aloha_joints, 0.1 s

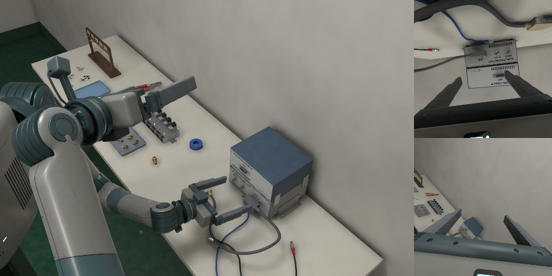R joints 91 17 -38 126 -104 76 16, 463 105 696, 34 89 -31, 90 -20 39, 128. L joints 4 12 -24 115 -55 -78 64, 607 327 136, 74 63 -24, -66 75 -3, 128. Torso joints 799. Camera 641 -470 1131, -11 72 -69, 99 14 -1
[0.070, 0.214, -0.426, 2.010, -0.965, -1.360, 1.119, 1.00, 1.595, 0.300, -0.667, 2.194, -1.823, 1.327, 0.275, 1.00, 0.799]

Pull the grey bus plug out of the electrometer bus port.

[0.094, 0.179, -0.420, 1.963, -1.001, -1.410, 1.108, 1.00, 1.595, 0.299, -0.666, 2.196, -1.824, 1.327, 0.276, 1.00, 0.800]
